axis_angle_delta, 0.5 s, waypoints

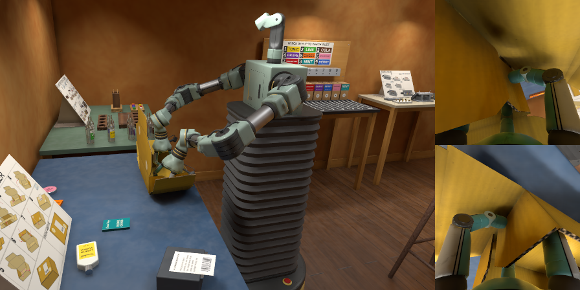R 500 -142 10, -5 0 -100, -8 100 0, 0, tips 0 -9 131, 5 6 132, -5 6 132. L 546 105 26, 49 4 -87, -8 100 0, 0, tips 0 10 132, 5 -5 132, -6 -5 132. Base. Camera 693 1283 660, -29 -89 -35, -95 30 5

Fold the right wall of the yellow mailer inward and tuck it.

right position: 0.0 -0.1 -0.3; rotation: -0.92 -0.09 0.37 0.2; gripper: 0.0; thumb: 0.0 0.2 -0.1; index: -0.3 -0.3 -0.2; middle: 0.3 -0.3 -0.2
left position: 0.3 0.1 -0.4; rotation: 0.07 -1.00 -0.01 15.6; gripper: 1.5; thumb: 0.0 -1.8 -1.6; index: -2.0 1.4 -2.3; middle: 2.2 1.4 -2.4
